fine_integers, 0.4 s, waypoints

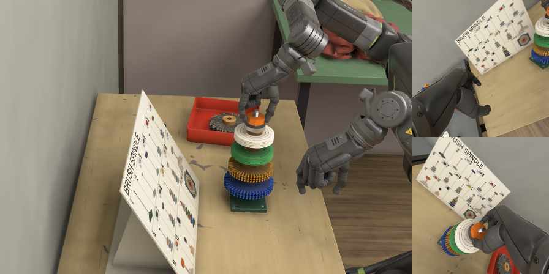R 491 73 237, 0 0 -100, 100 5 0, 21, tips 15 22 124, 14 72 125, 7 44 65, -9 41 58, -21 40 53. L 394 365 242, 0 0 -100, -100 0 0, 36, tips 15 -12 124, 15 -81 125, 6 -44 74, -10 -40 66, -22 -39 59. Base. Camera 724 1479 1027, -7 -85 -51, -100 5 6
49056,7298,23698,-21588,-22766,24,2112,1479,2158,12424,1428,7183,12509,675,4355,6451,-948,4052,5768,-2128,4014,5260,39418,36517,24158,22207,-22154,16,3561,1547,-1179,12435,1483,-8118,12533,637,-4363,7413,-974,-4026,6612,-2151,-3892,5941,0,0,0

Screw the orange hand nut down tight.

49033,7329,23866,-25934,-17703,30,2107,1462,2037,12426,1428,7290,12511,675,4355,6508,-947,3983,5835,-2133,3939,5326,39395,36547,24183,22211,-22159,26,3536,1554,-1178,12436,1487,-8067,12534,639,-4367,7327,-979,-4015,6555,-2158,-3951,5911,-19,-2,4
